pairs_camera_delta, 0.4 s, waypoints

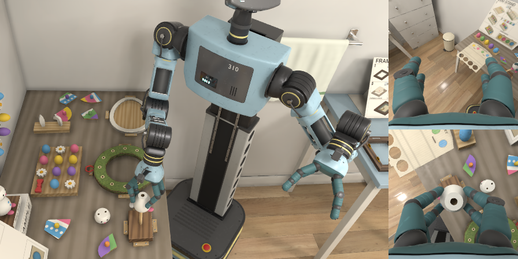R -160 218 1134, -25 91 34, -94 -32 15, 32, tips 19 -23 130, 19 25 131, -19 27 131, -19 -26 130. L 291 174 904, -54 83 -13, -81 -48 34, 112, tips 19 66 131, 19 -66 131, -19 -66 131, -19 66 131. Base. Camera 1110, 12 -72 -69

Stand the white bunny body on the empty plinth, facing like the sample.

R: position x=-7 y=+31 z=+21 rotation rx=+0.1 ry=-0.4 rz=-0.3 grip=-15 thumb thumb_x=-1 thumb_y=+11 thumb_z=-4 index index_x=+0 index_y=-18 index_z=-6 middle middle_x=+0 middle_y=-19 middle_z=-6 ring ring_x=+0 ring_y=+18 ring_z=-6 | L: position x=+0 y=-1 z=+0 rotation rx=-0.1 ry=+0.0 rz=+0.0 | base forward=+0 left=+0 turn_left=+0.0
